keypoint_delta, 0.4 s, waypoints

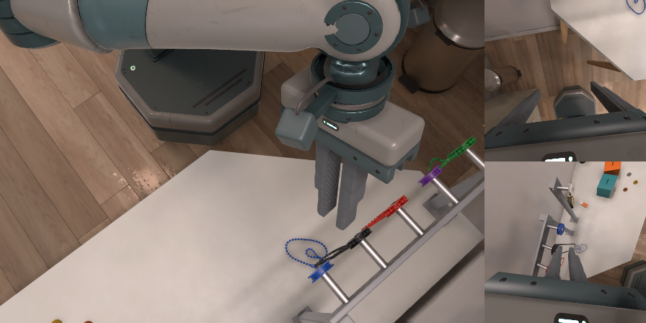R 108 506 109, 9 91 -42, -68 36 64, 17. L 204 719 464, 0 100 0, -78 0 -63, 128. Camera 889, -1 95 32, 100 1 0

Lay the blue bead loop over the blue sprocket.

R461626519520511532501501504 L500500500500500499500500499
